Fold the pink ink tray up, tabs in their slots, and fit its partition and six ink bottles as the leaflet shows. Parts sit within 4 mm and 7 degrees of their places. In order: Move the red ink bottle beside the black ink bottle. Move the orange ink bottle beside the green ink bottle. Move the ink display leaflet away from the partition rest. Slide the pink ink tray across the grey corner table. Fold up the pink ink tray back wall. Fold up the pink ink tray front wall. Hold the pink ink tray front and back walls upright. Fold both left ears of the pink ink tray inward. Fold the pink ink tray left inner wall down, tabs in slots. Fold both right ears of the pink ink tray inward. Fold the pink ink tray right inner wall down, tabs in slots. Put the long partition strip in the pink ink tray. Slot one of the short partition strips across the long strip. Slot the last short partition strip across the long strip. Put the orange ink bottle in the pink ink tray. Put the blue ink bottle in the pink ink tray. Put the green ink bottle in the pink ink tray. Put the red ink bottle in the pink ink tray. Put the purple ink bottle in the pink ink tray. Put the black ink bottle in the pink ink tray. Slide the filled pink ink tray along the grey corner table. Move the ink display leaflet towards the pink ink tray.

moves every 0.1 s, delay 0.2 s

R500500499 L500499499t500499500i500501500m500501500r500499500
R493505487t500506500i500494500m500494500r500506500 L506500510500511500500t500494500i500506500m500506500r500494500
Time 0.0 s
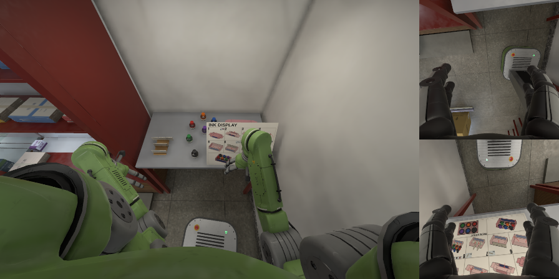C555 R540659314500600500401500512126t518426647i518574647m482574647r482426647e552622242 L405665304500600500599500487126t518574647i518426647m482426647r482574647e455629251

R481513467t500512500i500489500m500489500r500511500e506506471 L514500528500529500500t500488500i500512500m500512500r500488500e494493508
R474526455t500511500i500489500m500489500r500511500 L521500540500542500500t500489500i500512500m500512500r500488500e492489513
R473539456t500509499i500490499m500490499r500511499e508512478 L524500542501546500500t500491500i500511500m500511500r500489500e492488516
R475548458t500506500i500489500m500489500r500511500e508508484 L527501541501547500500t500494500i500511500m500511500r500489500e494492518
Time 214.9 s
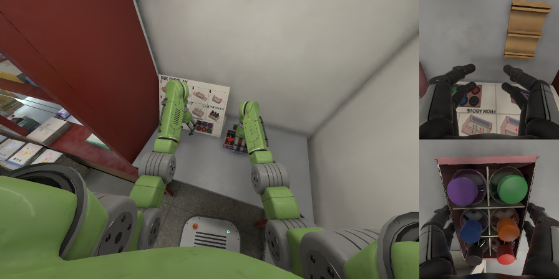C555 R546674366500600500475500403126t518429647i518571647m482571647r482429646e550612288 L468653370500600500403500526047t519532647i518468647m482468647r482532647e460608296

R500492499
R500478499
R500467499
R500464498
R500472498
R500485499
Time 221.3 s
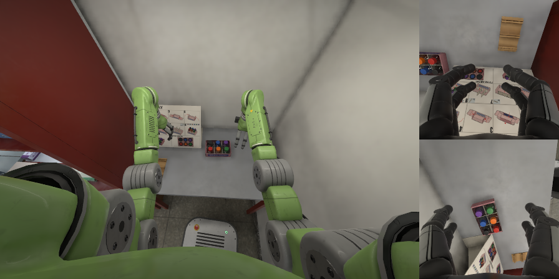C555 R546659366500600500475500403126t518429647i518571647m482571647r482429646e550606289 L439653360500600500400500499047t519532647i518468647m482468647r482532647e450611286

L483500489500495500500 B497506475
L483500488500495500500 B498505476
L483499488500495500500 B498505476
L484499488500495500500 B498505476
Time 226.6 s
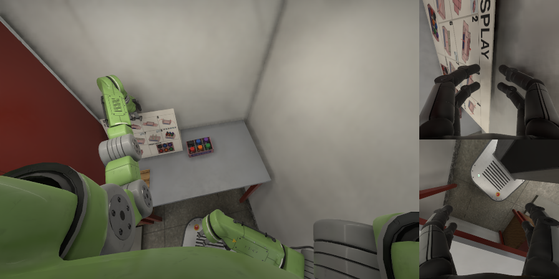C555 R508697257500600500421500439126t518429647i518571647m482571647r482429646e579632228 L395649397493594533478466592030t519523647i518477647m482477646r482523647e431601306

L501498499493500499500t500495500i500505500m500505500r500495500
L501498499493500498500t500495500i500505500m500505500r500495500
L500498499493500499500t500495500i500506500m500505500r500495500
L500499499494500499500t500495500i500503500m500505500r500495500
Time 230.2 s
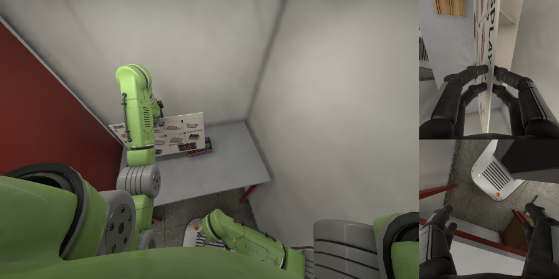C555 R508697257500600500421500439126t518429647i518571647m482571647r482429646e579631228 L445624359495598521478479595000t519506644i518492644m482490645r482504645e453603281

L545509485
R500500499 L545509484
L544509483m500525485r500477486
L544509482
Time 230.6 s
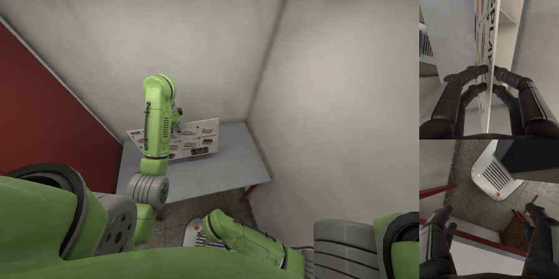C555 R507697257500600500421500439126t518429647i518571647m482571647r482429646e579631228 L463628354495598520478479595000t519506644i518492644m482490645r482504645e458607276

L544509481
L544508480
L544507479
L543506479
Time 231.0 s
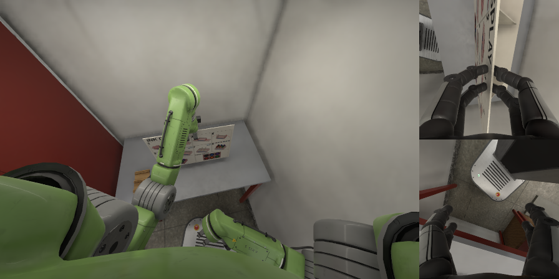C555 R507697257500600500421500439126t518429647i518571647m482571647r482429646e579631228 L482632347495598520478479595000t519506644i518492644m482490645r482504645e463611272

L543506479
L543506478500501499500
L543506478e512499495
L542505477e512497496
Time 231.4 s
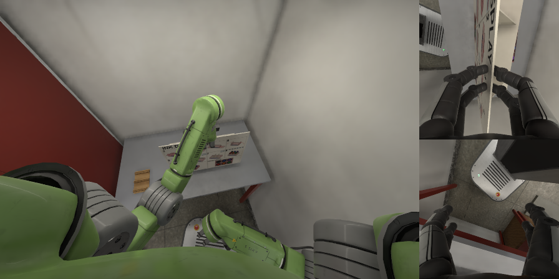C555 R507697257500600500421500439126t518429647i518571647m482571647r482429646e578631228 L500636339495598520478479595000t519506644i518492644m482491645r482504645e467613270

L541503476e513496497
L541503475e515498498
L542502475e517496498
Re500507500 L540502476e517494498
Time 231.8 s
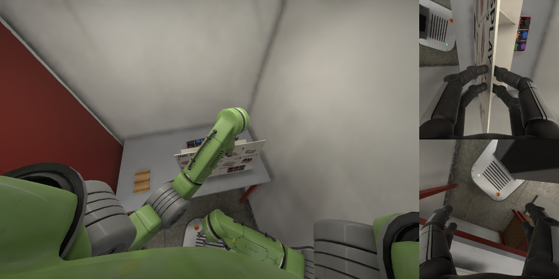C555 R507698257500600500421500439126t518429647i518571647m482571647r482429646e578632228 L517639330495598520478479595000t519506644i518492644m482491645r482504645e473613269

L533501479
L524500484
L513498491
hold
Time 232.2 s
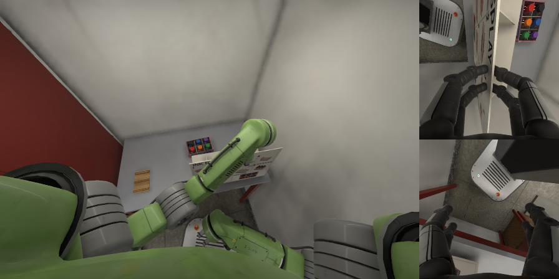C555 R507698257500600500421500439126t518429647i518571647m482571647r482429646e578633228 L533640321495598520479479595000t519506644i518492644m482491645r482504645e479610268

hold
hold
hold
hold
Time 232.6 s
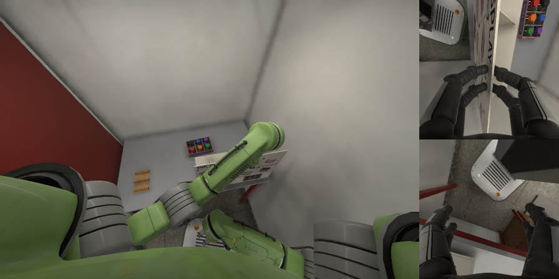C555 R507698257500600500421500439126t518429647i518571647m482571647r482429646e578633228 L537640319495598520478479595000t519506644i518492644m482491645r482504645e481610268

L498499499
hold
L498498500
hold
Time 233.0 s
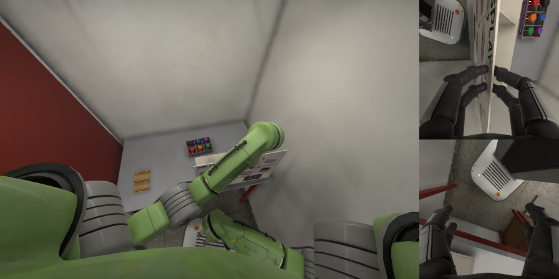C555 R507698257500600500421500439126t518429647i518571647m482571647r482429646e578633228 L537640319495598520478479595000t519506644i518492644m482491645r482504645e481611268

hold
L499506496e496500497
L499513494501501500500e494503495
Re500499500 L499515496t500489494m500526484e496508496
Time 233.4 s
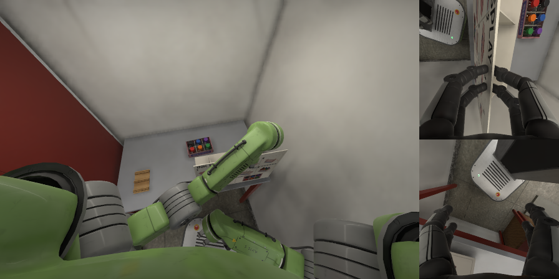C555 R507698257500600500421500439126t518429647i518571647m482571647r482429646e578633228 L537640319495598520478479595000t519506644i518492644m482491645r482504645e481610268

L498511501500500500500
L497506510498500500500
L495503517497500499500
L494503521497500499500
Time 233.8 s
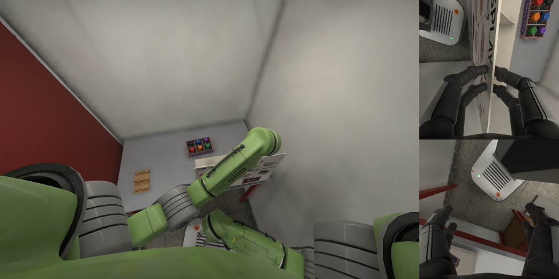C555 R507698258500600500421500439126t518429647i518571647m482571647r482429646e578632228 L537645319495598520479479596000t519506644i518492644m482491645r482504645e480613267

L494504522497500499500
L494504521496500499500
L494504521496500499500
L494505520497500499500
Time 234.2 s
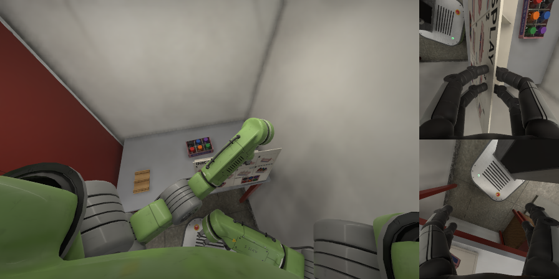C555 R507698257500600500421500439126t518429647i518571647m482571647r482429646e578632228 L535647327496599515479484596000t519507645i518492644m482491644r482505645e481612272

L494506521498500499500
L494506520497500499500t500487493i500519489m500525485
L494507520497500499500
L494507519498500499500
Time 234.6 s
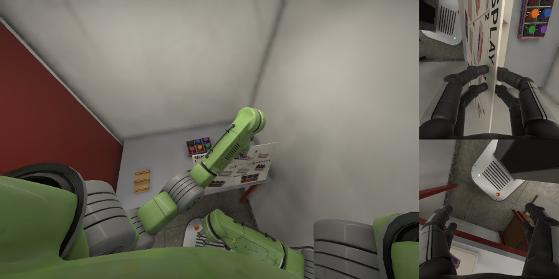C555 R507698257500600500421500439126t518429647i518571647m482571647r482429646e578632228 L533649335497600509479490597000t519507645i518492644m482491644r482505645e483612278

L494507517498500499500
L495506514
L496506512499500499500
L496506511499499499500i500519490r500474484
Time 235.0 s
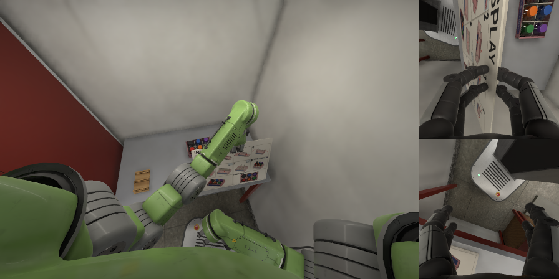C555 R507698257500600500421500439126t518429647i518571647m482571647r482429646e578632228 L531652343499600503479497598000t519508645i518492644m482491644r482506646e484611285

L496505510499499500500
L497503506
hold
L499501500502500500500
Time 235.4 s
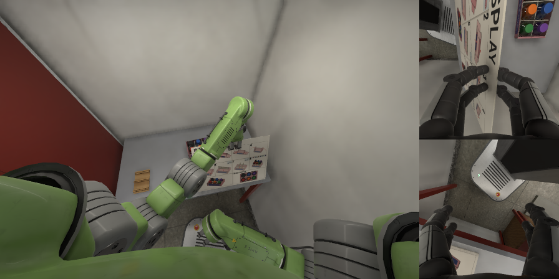C555 R507698257500600500421500439126t518429647i518571647m482571647r482429646e578632228 L530655348500600499478501598000t519508645i518492643m482491644r482506646e484610289

hold
L499499500500500500500
hold
Li500518491m500524486r500473483
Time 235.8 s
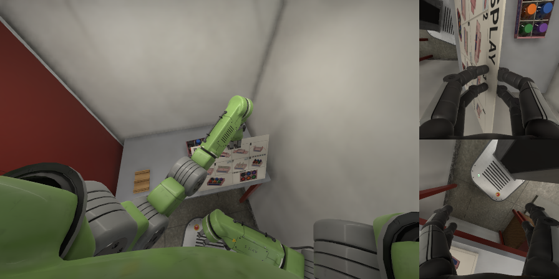C555 R507698258500600500421500439126t518429647i518571647m482571647r482429646e578632228 L530655349500600499479501598000t519508645i518492643m482491644r482506646e484610290

hold
hold
L499498499500500500500
hold
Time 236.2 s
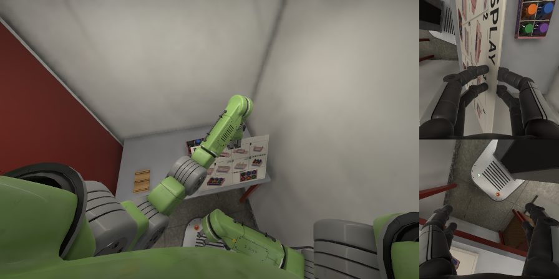C555 R507698257500600500421500439126t518429647i518571647m482571647r482429646e578632227 L530654349500600498479502598000t519508645i518492644m482491644r482506646e485610290

L499499499501500500500
hold
hold
L499500499t500492496i500510496m500514493r500484492
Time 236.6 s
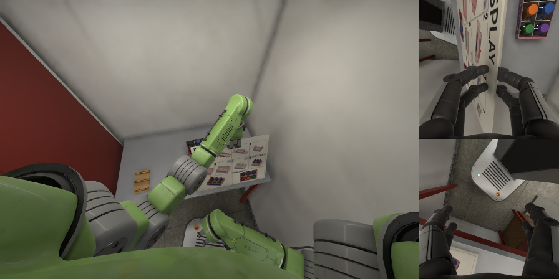C555 R507698257500600500421500439126t518429647i518571647m482571647r482429646e578632228 L530654349500600497479503598000t519508645i518492644m482491644r482506646e485609290

Lt500499500i500501500m500501500r500498500
Lt500501500i500499500m500499500r500501500
Lt500502500i500498500m500498500r500501500
Lt500502499i500498500m500498500r500502499
Lt500502499i500497500m500497500r500502499
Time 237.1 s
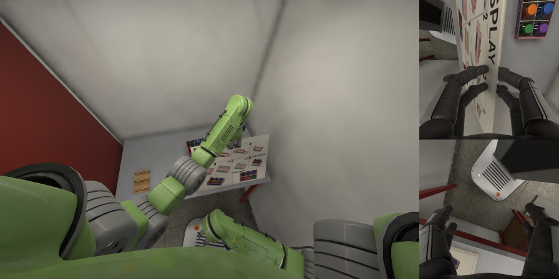C555 R507698257500600500421500439126t518429647i518571647m482571647r482429646e578632228 L530654349500600498478502598002t519509646i518491644m482490644r482508647e484610290

Lt500509500i500490501m500491501r500512499
Lt500517501i500483502m500484502r500520500
Lt500520501i500479502m500479502r500523500
Lt500519501i500478502m500478502r500520501
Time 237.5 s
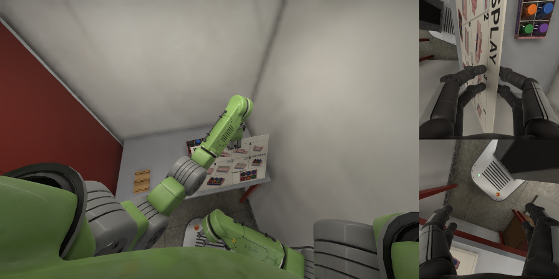C555 R507698257500600500421500439126t518429647i518571647m482571647r482429646e578632228 L530654349500600498479502598014t519516645i518485644m482485645r482515646e484610290

Li500485501m500486500
Li500493500m500493500
Li500498500
hold
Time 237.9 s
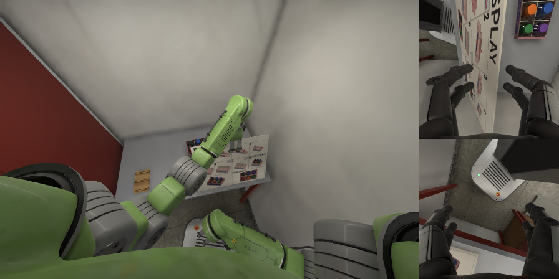C555 R507698257500600500421500439126t518429647i518571647m482571647r482429646e578632228 L530654349500600498479502598058t519537646i518463647m482463647r482537647e484610290

L499500499
L499501499502500500500
L499502500
hold
L500500500501500500500
hold
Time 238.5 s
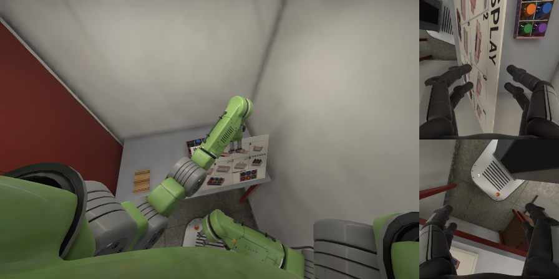C555 R507698257500600500421500439126t518429647i518571647m482571647r482429646e578632228 L530655349500600500479500598060t519538647i518462647m482462647r482538647e484611289

L499500500
hold
L498494500
L499484499
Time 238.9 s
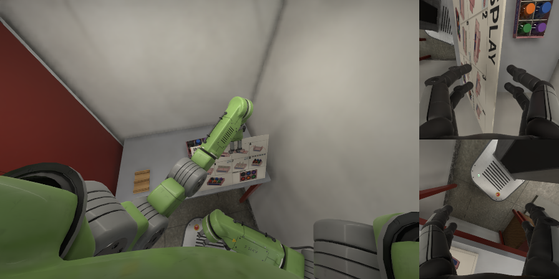C555 R507698257500600500421500439126t518429647i518571647m482571647r482429646e578632228 L530655349500600501479499598060t519538647i518462647m482462647r482538647e484611289

L499474499
L499470499
L499463499
L500452498
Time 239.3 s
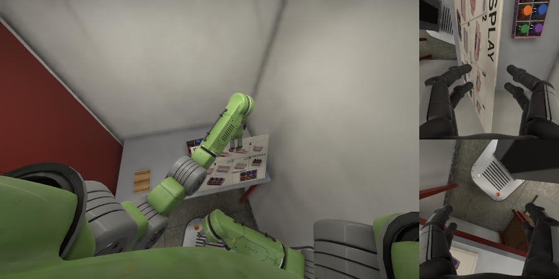C555 R507698257500600500421500439126t518429647i518571647m482571647r482429646e578632228 L530650349500600501479499598060t519538647i518462647m482462647r482538647e485608290

L500453498
Re500501500 L499473498e500467500
L499492499e499482500
hold
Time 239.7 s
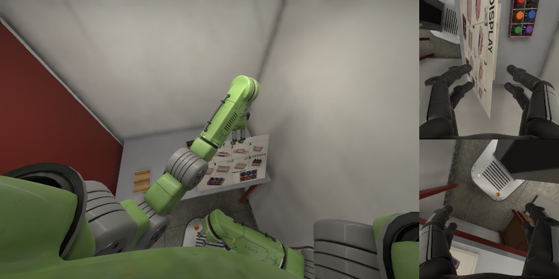C555 R507698257500600500421500439126t518429647i518571647m482571647r482429646e578632228 L530633349500600501479499598060t519538647i518462647m482462647r482538647e485596291

hold
L499499499
hold
hold
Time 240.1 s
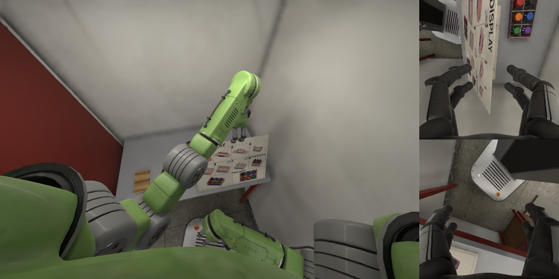C555 R507698257500600500421500439126t518429647i518571647m482571647r482429646e578633228 L530631349500600501479499598060t519538647i518462647m482462647r482538647e485592290

hold
hold
hold
hold
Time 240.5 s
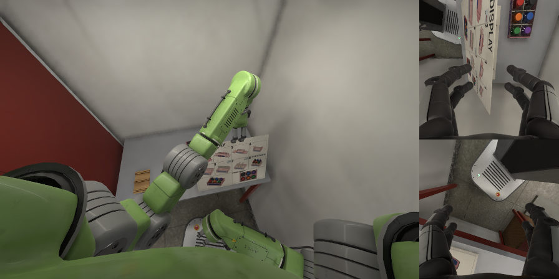C555 R507698257500600500421500439126t518429647i518571647m482571647r482429646e578633228 L530631349500600501479499598060t519538647i518462647m482462647r482538647e485592290

hold
hold
hold
hold
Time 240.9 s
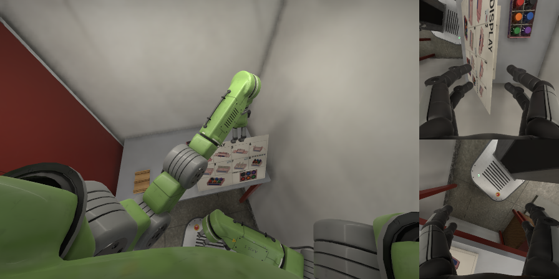C555 R507698257500600500421500439126t518429647i518571647m482571647r482429646e578633228 L530631349500600501479499598060t519538647i518462647m482462647r482538647e485592290

done
